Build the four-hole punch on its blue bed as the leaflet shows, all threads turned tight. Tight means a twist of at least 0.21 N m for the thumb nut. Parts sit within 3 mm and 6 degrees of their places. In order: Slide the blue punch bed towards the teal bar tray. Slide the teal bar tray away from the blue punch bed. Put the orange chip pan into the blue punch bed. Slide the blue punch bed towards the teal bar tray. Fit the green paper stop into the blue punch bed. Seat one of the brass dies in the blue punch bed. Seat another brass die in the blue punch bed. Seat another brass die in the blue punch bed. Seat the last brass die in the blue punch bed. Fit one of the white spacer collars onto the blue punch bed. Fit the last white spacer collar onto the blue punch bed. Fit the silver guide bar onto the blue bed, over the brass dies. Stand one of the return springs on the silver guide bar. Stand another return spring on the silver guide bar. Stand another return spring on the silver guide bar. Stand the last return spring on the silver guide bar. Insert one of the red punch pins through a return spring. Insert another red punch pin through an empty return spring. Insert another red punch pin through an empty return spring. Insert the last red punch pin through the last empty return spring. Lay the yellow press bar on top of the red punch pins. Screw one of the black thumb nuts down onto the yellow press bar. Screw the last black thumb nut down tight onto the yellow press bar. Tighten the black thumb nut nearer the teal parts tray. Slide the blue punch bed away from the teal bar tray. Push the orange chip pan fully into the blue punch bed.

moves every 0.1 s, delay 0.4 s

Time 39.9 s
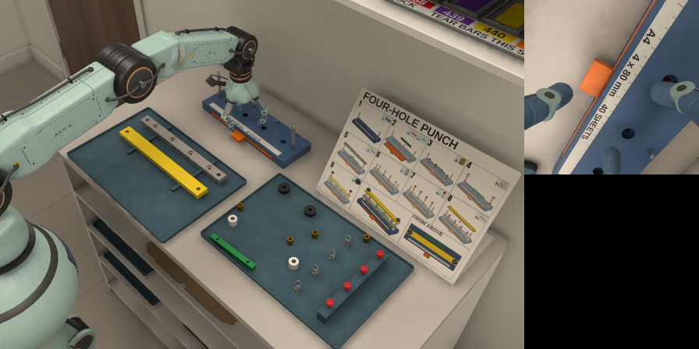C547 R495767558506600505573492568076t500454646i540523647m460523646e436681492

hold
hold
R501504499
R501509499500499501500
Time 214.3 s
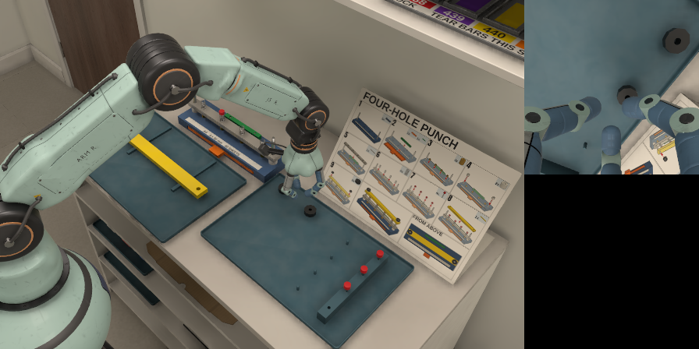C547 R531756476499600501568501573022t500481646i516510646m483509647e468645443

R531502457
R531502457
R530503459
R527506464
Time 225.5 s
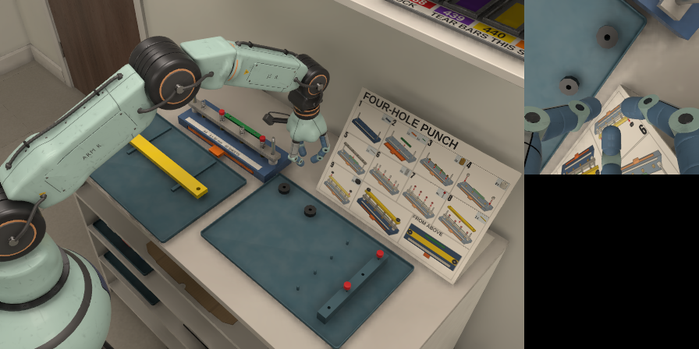C547 R537750495505600503565495576022t500481646i516509646m483509647e467652451

R530507458500501497500
R529506459500501497500
R530506458500502498500
R530506459500502498500
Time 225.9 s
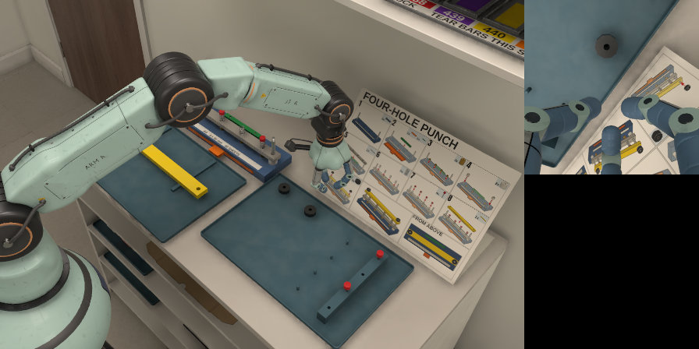C547 R549753478507600504565493575022t500481646i516509646m483509647e472654444

R530506459499501497500
R528507460499501497500
R525510464500501498500
R516514478
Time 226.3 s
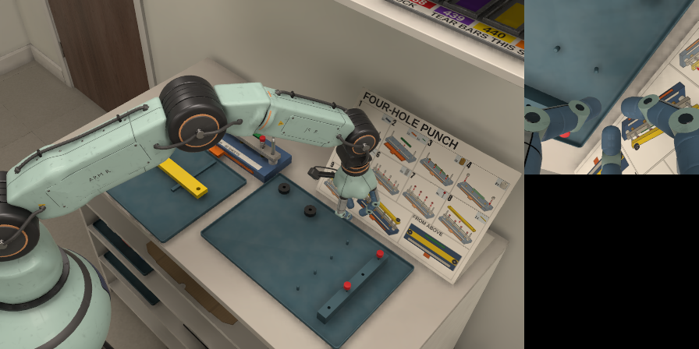C547 R562756460510599504567490574022t500481646i516509646m483509647e479659435

R508517490
R502511497
hold
hold
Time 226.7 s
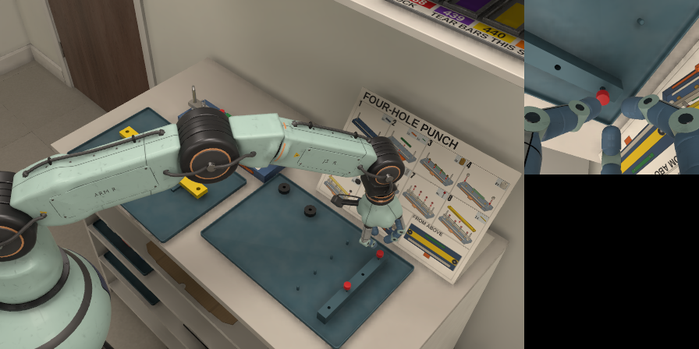C547 R574761443513599504567489573022t500481646i516509646m483509647e485672425

R500507501
R500514502
R500516502
R500513501
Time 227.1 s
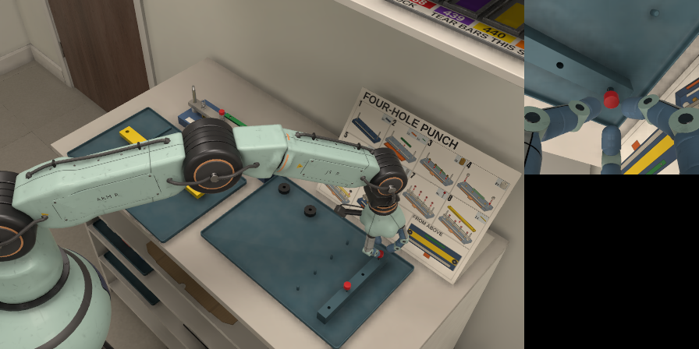C547 R575764442513599503567489573022t500481646i516509646m483509647e486674424

R500507500
hold
hold
Rt500504500i496498500m504498500
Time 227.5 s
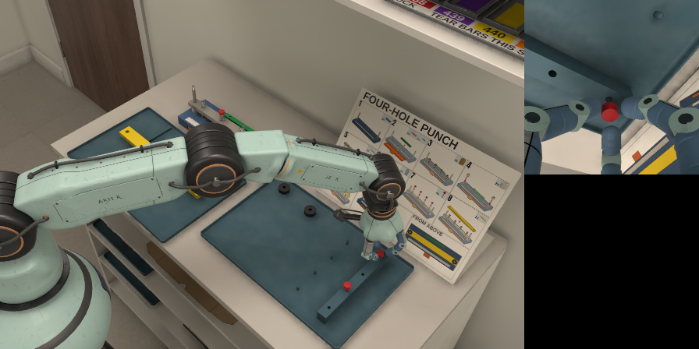C547 R575770443513599503567489573022t500481646i516509646m483509647e486678425

hold
Rt500504500i496498500m505498500
Rt500504500i496498500m505497500
Rt500502500i499500500m501500500
R500501500t500504498i494496496m506496496
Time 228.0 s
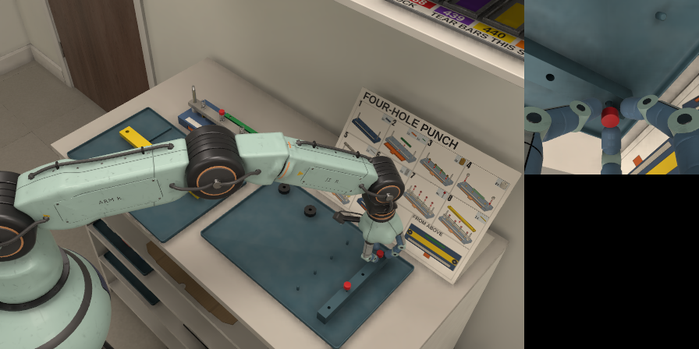C547 R575770443513599503567489573016t500484646i514508647m486508647e486679425

Rt500508495i488493492m513493492
Rt500512493i484490489m517490489
Ri485492491m516491490
Rt500511495
hold
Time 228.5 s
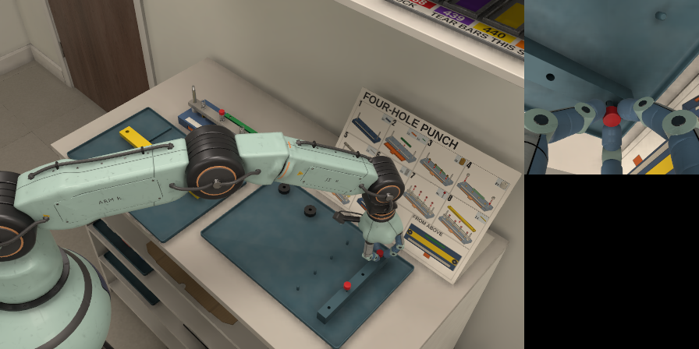C547 R575770443513599503567488573013t500486647i512507647m488507647e486679425

hold
R500488500
R499476501
R496472504
R491476510
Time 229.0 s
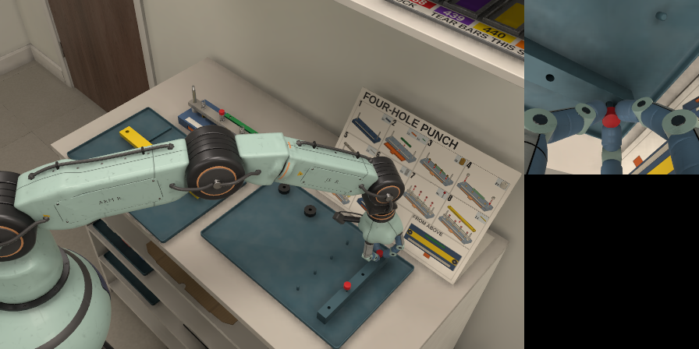C547 R575770443513599503567489573010t500486646i511506645m489507646e486679425

R480482523
R470489534
R467492539500500500500
R466492540
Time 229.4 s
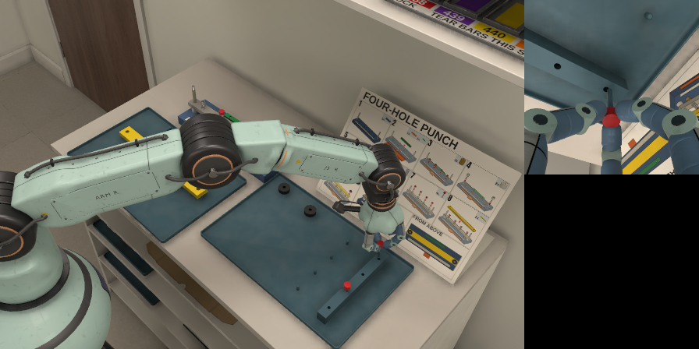C547 R573760445514599503567488573010t500486646i511506645m489507646e484669426

R465492540
R466492538
R466491540
R466491540
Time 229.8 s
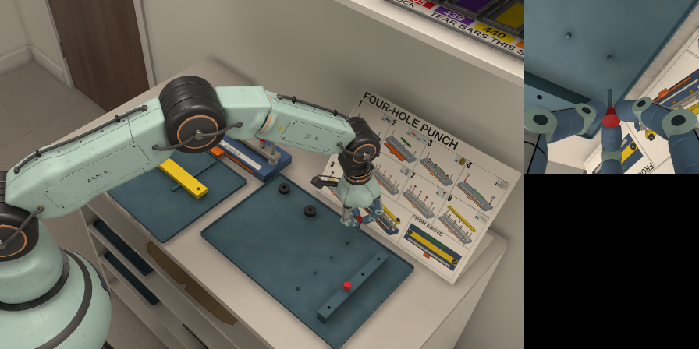C547 R561756459514599503567488573010t500486646i511506645m489507646e479658432

R466492539
R467493538
R466493539
R466493540
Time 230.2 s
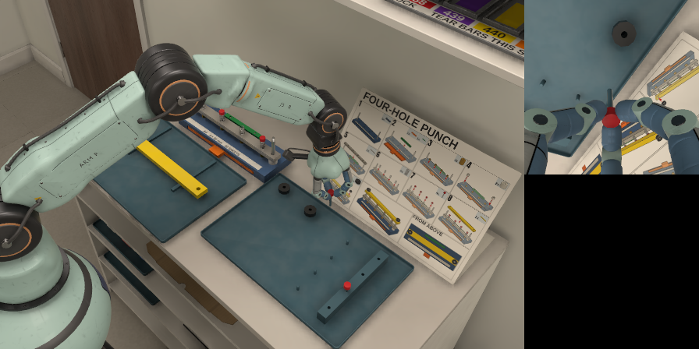C547 R546752476514599503568488573010t500486646i511506645m489507646e470647441

R466494539
R467494539
R468495539
R468496541500501500500t500511494i485493492m515490491
